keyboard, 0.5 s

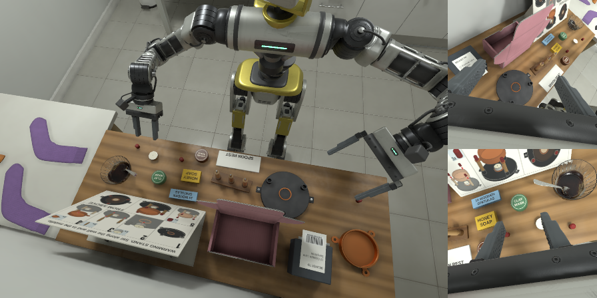R -315 691 366, -13 80 -59, -97 2 25, 56. L 264 543 166, -74 63 -25, -40 -11 91, 110. Base. Camera 889, -6 91 40, 100 6 0

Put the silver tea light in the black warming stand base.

R> a34 f97 s6 i10 e8 l2 L> d53 f38 s13 i3 q19 l4
